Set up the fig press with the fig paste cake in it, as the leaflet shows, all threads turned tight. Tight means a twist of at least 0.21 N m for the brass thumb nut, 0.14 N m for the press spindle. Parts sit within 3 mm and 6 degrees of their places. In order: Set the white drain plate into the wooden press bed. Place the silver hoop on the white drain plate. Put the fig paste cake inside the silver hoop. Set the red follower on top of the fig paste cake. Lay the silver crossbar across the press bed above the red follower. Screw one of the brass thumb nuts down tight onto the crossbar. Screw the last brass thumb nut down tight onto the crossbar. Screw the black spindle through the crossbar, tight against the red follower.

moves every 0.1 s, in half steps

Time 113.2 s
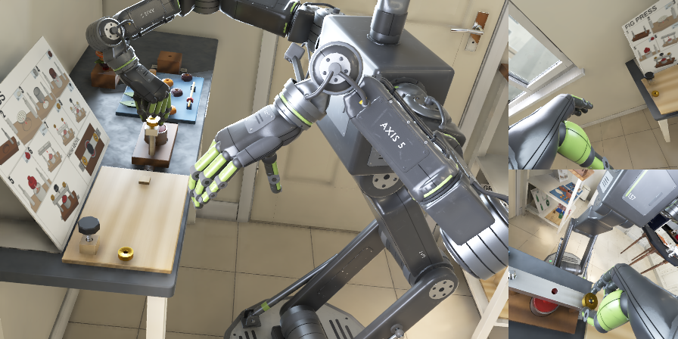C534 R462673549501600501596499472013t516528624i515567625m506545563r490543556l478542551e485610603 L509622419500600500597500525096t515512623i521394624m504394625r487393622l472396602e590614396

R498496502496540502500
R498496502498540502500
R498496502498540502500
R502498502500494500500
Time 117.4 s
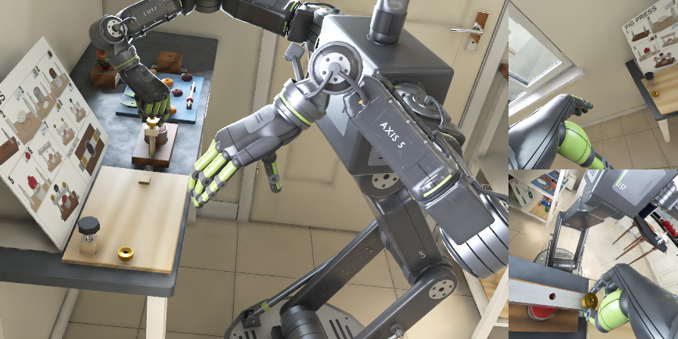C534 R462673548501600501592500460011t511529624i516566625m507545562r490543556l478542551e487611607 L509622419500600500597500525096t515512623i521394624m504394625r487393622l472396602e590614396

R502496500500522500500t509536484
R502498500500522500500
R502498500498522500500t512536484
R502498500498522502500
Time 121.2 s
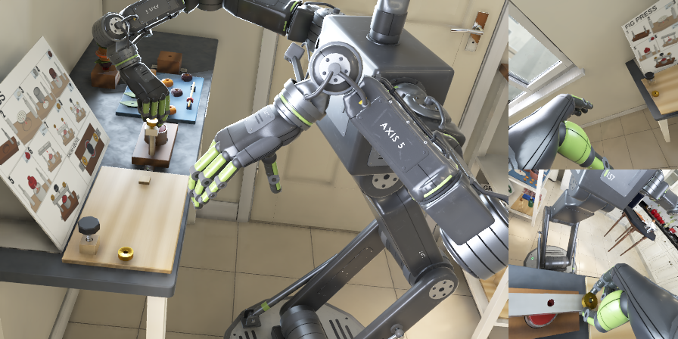C534 R462673548501600500586499449011t516528624i515566625m506543571r490540563l479539557e488611610 L509622419500600500597500525096t515512623i521394624m504394625r487393622l472396602e590614396

R502498504500502500500m500500497r500500497
R502498504500510500500m500500497r500500497l500500498
R502498502500520502500m500500497r500500497l500500498
R502498502500524502500
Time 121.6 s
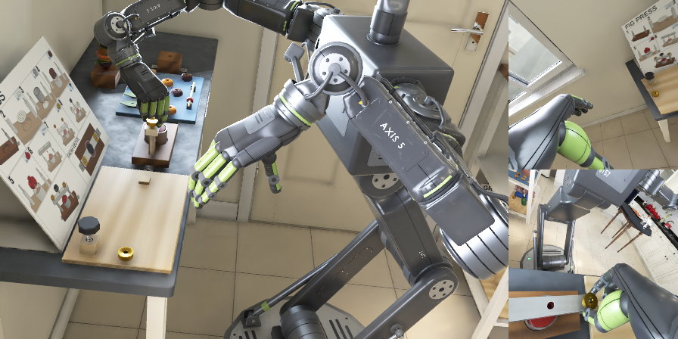C534 R462673548501600501583499445011t514529624i515566625m506543568r490540560l479539555e489610612 L509622419500600500597500525096t515512623i521394624m504394625r487393622l472396602e590614396

R502498502500524500500m500500497r500501497l500501498
R502498502500524500500
R502498502498524500500m500500497l500501498
R502498502498524500500
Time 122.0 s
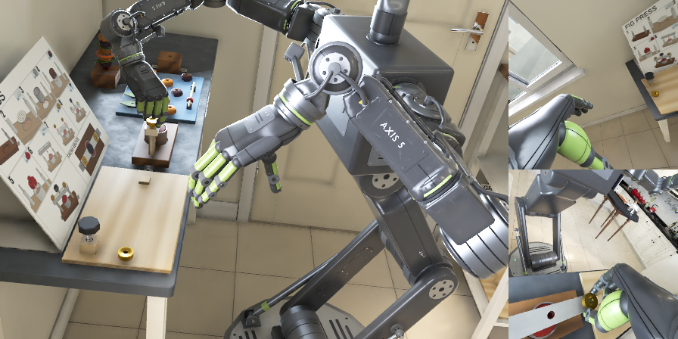C534 R462673549501600500570499429011t513529624i515566625m506544565r490541557l479540552e491610616 L509622419500600500597500525096t515512623i521394624m504394625r487393622l472396602e590614396

R502498502500524500500m500501498r499501499l500501499
R502498500500524500500
R502498500500526502500
R502498500500526502500t507536483m500501500r500502499l500501500
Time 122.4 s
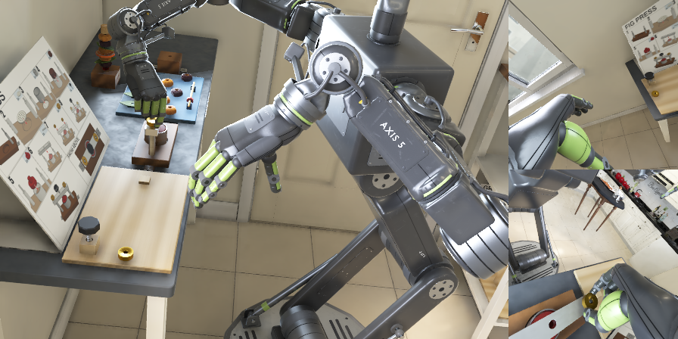C534 R462673549501600500556500417012t513528624i515566625m506544563r490542557l478541551e493610621 L509622419500600500597500525096t515512623i521394624m504394625r487393622l472396602e590614396

R502500502500524500500
R502500502500524500500
R502498500500524500500
R502498500500524500500
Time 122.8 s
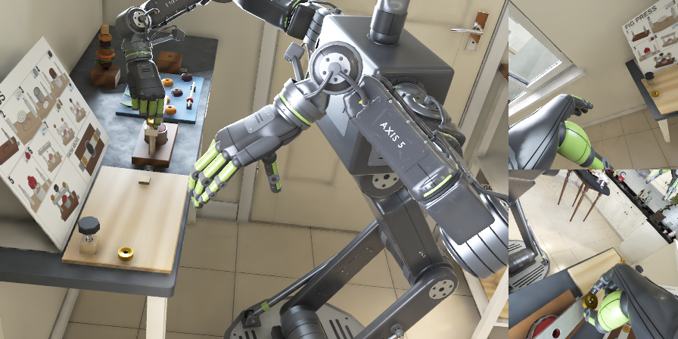C534 R462673549501600500539500408012t513528624i515565625m506545563r490543556l478542551e496609625 L509622419500600500597500525096t515512623i521394624m504394625r487393622l472396602e590614396

R502500502498522502500
R502500502498514502500t508537484
hold
hold
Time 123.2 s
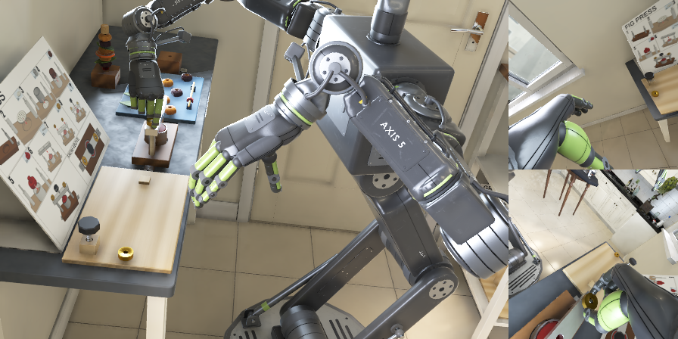C534 R462672549501600499529499404012t514528624i515565625m506545563r490543556l478542551e498609627 L509622419500600500597500525096t515512623i521394624m504394625r487393622l472396602e590614396

R502498500502492500500t506529489i505473489
R502498502502478500500t501510498i501490498
R500498502500456500500t499499500i500501500
R500496502500438498500t499497500i501503500
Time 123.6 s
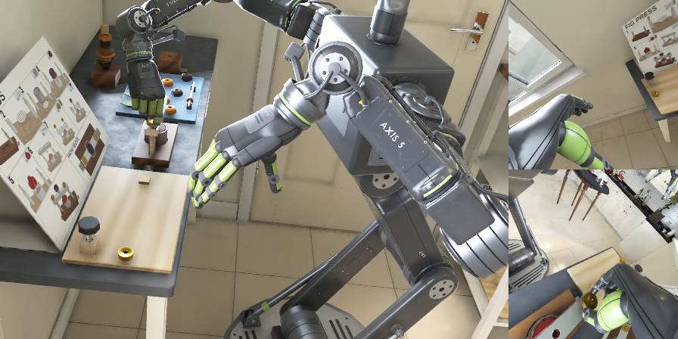C534 R462672549501600500546500411014t515527624i515567625m506545563r490543556l478542551e495610623 L509622419500600500597500525096t515512623i521394624m504394625r487393622l472396602e590614396

R498496502500428498500t499495500i501504500
R498494502500432500500t499493500i500505500m500499505r500498503l501498503e467500439
R500496502500458500500t500495500i500505500m500498507r500499503l500499503
R502496502t501498500i500503500m500498507r500498506l501498505
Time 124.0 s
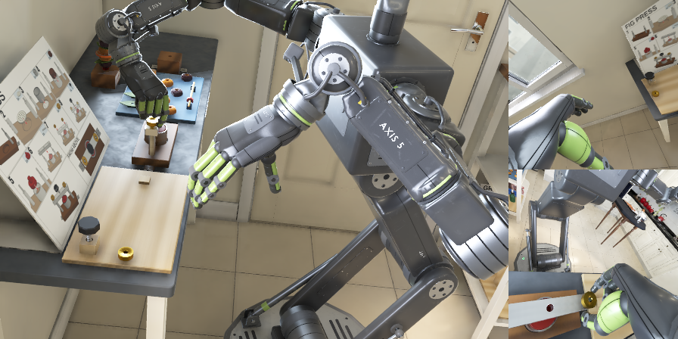C534 R461672549501600500580499440023t514521624i515573625m506544567r490542558l478541553e489610613 L509622418500600500597500525096t515512623i521394624m504394625r487393622l472396602e590614396

R504498504500498500500i500499500m500500506r500499503l500499503
Rt501501500m500500505r500500502l500500502
R500498502500498500500t501505500i500496500r500499505l501499504
R500500500500486500500i500496500m500500502
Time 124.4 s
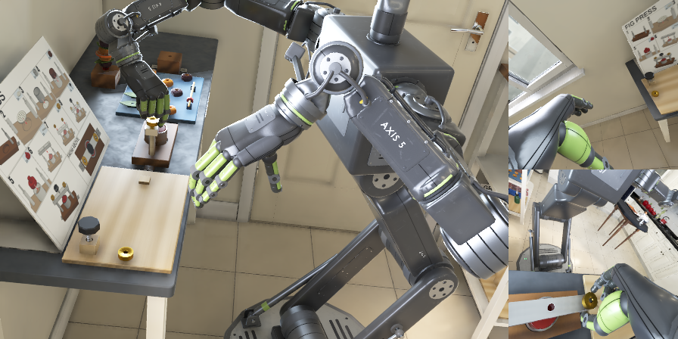C534 R461672549501600500581499441021t515522624i515572625m506543574r490541562l478540557e489610612 L509622419500600500597500525096t515512623i521394624m504394625r487393622l472396602e590614396

R502502498500478500500t500504500i500495500
R504502500500484500500t500503500i500495500l500500501
Rt500503500i499500500
R502498504500498500500t500503500i500501500
